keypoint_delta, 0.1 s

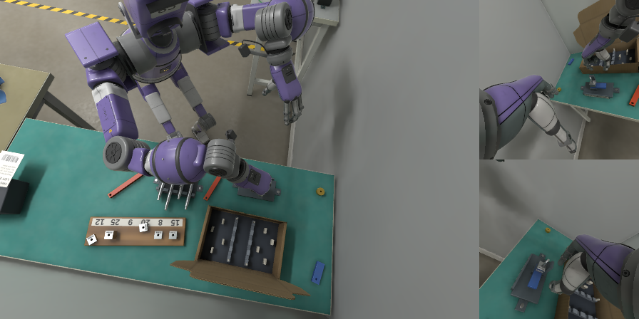R 91 660 145, 0 100 0, 96 0 -29, 24, tips 15 20 124, 15 73 125, 6 44 76, -10 40 66. L 150 553 360, 0 100 0, -57 0 82, 96, tips 15 12 123, 21 -106 124, 4 -106 125, -13 -107 122. Base. Camera 801, 6 94 32, 100 -7 0

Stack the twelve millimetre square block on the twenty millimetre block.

R450506482506500507493500498t500500500i500500500m500499499r500500500 L500500500 B500500500
